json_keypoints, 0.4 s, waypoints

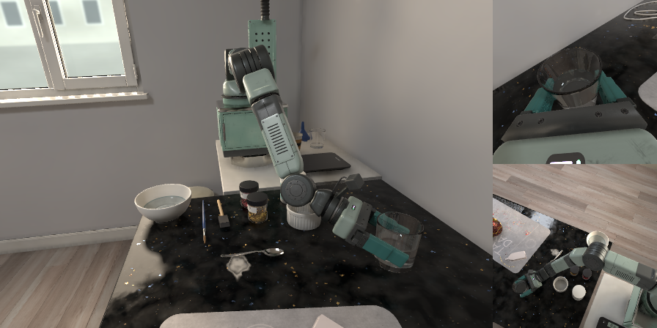R 698 184 54, 57 75 -35, 80 -61 0, 79. Camera 1116 -165 416, -93 12 -36, 14 99 -4
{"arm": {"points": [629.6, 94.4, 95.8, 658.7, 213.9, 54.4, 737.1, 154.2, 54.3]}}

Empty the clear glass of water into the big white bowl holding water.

{"arm": {"points": [629.9, 95.1, 146.8, 662.8, 211.7, 105.6, 733.5, 157.9, 105.5]}}
